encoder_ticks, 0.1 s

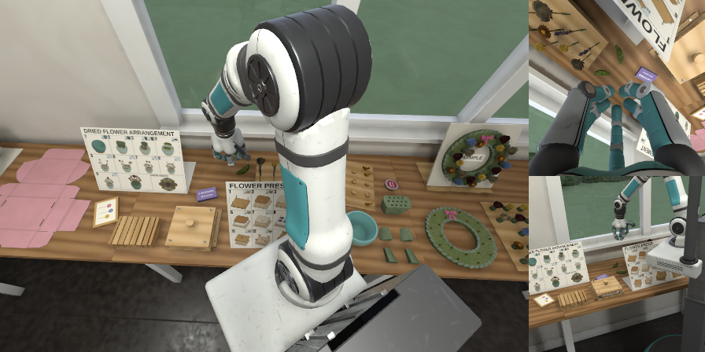R joints 1 12 123 -9 37 -40, 523 -29 306, 15 -10 -98, 69 72 3, 22, tips 0 -19 147, 18 -6 146, 11 15 147, -11 15 147, -18 -6 146. Torso joints 807. Base. Camera 4 149 943, 49 -30 -82, -52 -86 0
2056,2183,3448,1943,2466,1594,22,0,-19,147,18,-6,146,11,15,147,-11,15,147,-18,-6,146,807,0,0,2048

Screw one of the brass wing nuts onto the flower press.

2130,2157,3470,1908,2478,1488,23,0,-19,147,18,-6,147,11,15,147,-11,15,147,-18,-6,147,807,0,0,2048
